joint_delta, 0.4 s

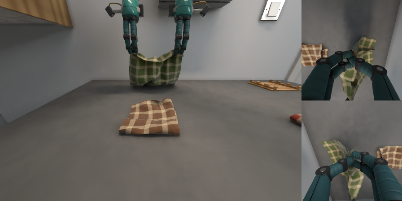R joints 120 40 -79 55 100 -94 -136, 638 -104 346, 0 1 -100, -100 4 0, 0, tips 0 -4 141, 12 8 145, -12 7 144. L joints 122 32 -80 44 -80 95 36, 646 67 347, 0 0 -100, 100 -6 0, 0, tips 0 3 141, 12 -8 145, -12 -1 142. Torso joints 405. Base. Head 0 25. Camera 191 0 344, 91 0 -42, 0 -100 0

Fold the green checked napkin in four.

R528528519511509455511500t500514492i500485493m500488494 L540483508458509541489500t500486492i500517492m500508496
